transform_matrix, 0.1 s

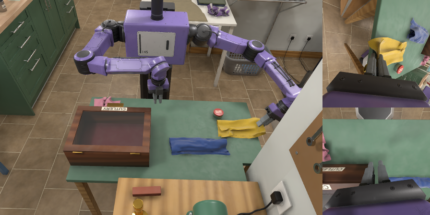R 403 17 122, 0 0 -100, -18 98 0, 15. L 475 548 43, 13 -55 -83, 1 -83 55, 9. Base. Camera 1200 9 931, -68 2 -73, -1 100 4
right matrix: -0.983 -0.182 0.001 0.403 -0.182 0.983 0.002 0.017 -0.001 0.002 -1.000 0.122; gripper: 0.015
left matrix: 0.991 0.007 0.133 0.475 0.080 -0.832 -0.549 0.548 0.107 0.554 -0.825 0.043; gripper: 0.009
base: 0.000 0.000 0.000

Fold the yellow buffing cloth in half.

right matrix: -0.983 -0.182 0.001 0.403 -0.182 0.983 0.002 0.017 -0.002 0.002 -1.000 0.123
left matrix: 0.993 0.005 0.118 0.475 0.054 -0.907 -0.418 0.531 0.105 0.422 -0.901 0.070; gripper: 0.005
